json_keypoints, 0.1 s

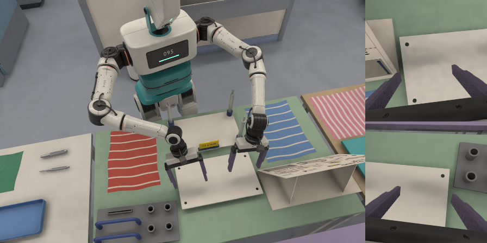R 625 -126 84, 43 4 -90, -24 -96 -16, 128. L 667 125 84, 21 -22 -95, -24 -96 17, 128. Base. Camera 1022 -284 1142, -55 20 -81, 41 91 -5
{"right": {"points": [572.9, -130.8, 192.1, 642.7, -55.0, 96.0, 606.8, -196.4, 72.1]}, "left": {"points": [641.2, 151.6, 198.7, 648.8, 54.6, 96.6, 684.6, 196.1, 72.1]}, "base": [0.0, 0.0, 0.000]}

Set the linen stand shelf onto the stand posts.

{"right": {"points": [574.2, -130.2, 177.2, 644.0, -54.3, 81.0, 608.0, -195.8, 57.1]}, "left": {"points": [639.3, 152.2, 183.7, 646.9, 55.2, 81.6, 682.7, 196.7, 57.1]}}
